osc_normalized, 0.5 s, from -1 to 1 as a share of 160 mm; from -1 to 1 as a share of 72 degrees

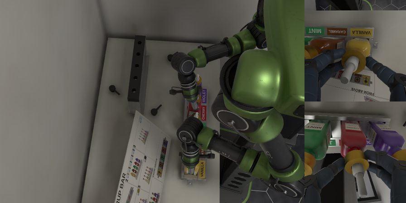R 199 -33 192, -23 -20 -95, 35 -93 11, 30, tips 0 -24 144, 12 23 146, -12 24 146. L 144 225 189, -14 -18 -97, -15 98 -16, 30, tips 0 24 144, 12 -24 146, -12 -23 146. Base. Camera 176 617 1548, 13 -39 -91, -96 -29 -1

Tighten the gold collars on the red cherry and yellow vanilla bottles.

[0.006, -0.007, -0.004, 0.000, 0.000, -0.627, 0.75, 0.000, -0.016, 0.006, 0.000, 0.010, 0.005, 0.000, 0.010, 0.004, 0.011, -0.011, 0.000, 0.005, -0.001, -0.658, 0.76, 0.000, 0.033, 0.015, 0.000, -0.029, 0.012, 0.000, -0.026, 0.007, 0.000, 0.000, 0.000]
